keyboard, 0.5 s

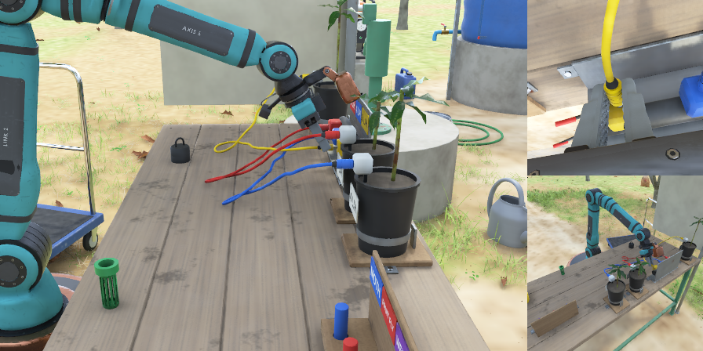R 138 412 1300, 50 87 1, -1 0 100, 14. Camera 495, 0 35 94, 100 1 0

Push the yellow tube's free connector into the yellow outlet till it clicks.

> d8 f1 l1 x14
